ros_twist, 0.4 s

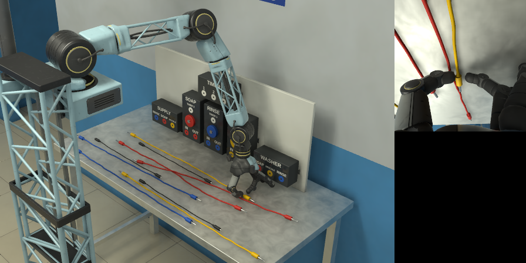R 612 -325 14, -4 -13 -99, 98 -18 -1, 19, tips 0 -22 158, 30 124 157, 0 20 160, -30 124 157. Camera -898 -1564 1382, 62 62 -48, 71 -71 0

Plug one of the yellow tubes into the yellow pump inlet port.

twist: {linear: {x: 0.000, y: -0.001, z: -0.026}, angular: {x: 0.00, y: 0.00, z: 0.00}}
gripper: {position: 0.019}
thumb: {thumb_x: 0.000, thumb_y: 0.000, thumb_z: 0.000}
index: {index_x: 0.000, index_y: 0.000, index_z: 0.000}
middle: {middle_x: 0.000, middle_y: 0.000, middle_z: 0.000}
ring: {ring_x: 0.000, ring_y: 0.000, ring_z: 0.000}
